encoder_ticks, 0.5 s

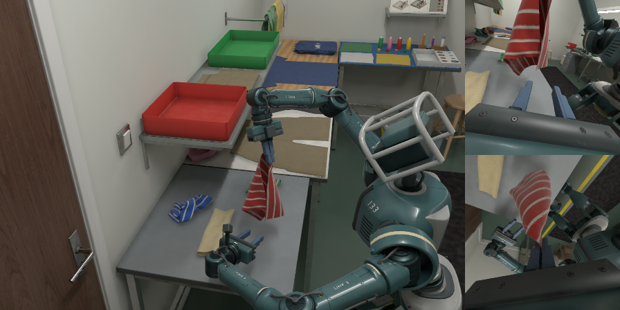R joints 135 18 -117 62 -25 102 91, 450 -77 359, -26 28 -92, -74 -67 0, 2. L joints 79 40 -88 74 -16 76 -94, 476 67 146, -36 -91 -18, -93 37 1, 40. Torso joints 295. Base. Camera 261 1128 1095, 22 -83 -51, -97 -24 -3
3587,2250,718,2758,1768,3211,3087,2,2947,2500,1045,2894,1870,2909,973,40,295,0,0,2048

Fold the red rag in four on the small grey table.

3587,2249,718,2758,1768,3212,3086,0,2959,2336,1047,2708,1871,3055,953,40,295,0,0,2048
